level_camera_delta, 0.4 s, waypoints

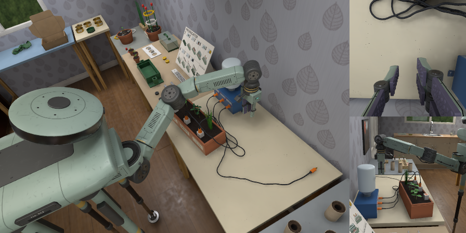R 214 831 769, 0 100 -1, -43 1 90, 28. Base. Camera 1001, -14 71 69, 98 20 0

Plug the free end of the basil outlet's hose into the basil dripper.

R500500500500500501500 B511426501
